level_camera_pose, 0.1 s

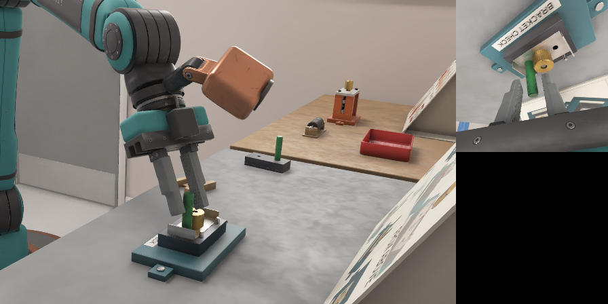R -33 232 590, 35 86 -36, 72 -1 69, 29. Camera 307, 2 26 96, 100 -8 0
R492558397535586464572499569029

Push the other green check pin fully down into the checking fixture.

R492555398535586464572499569029
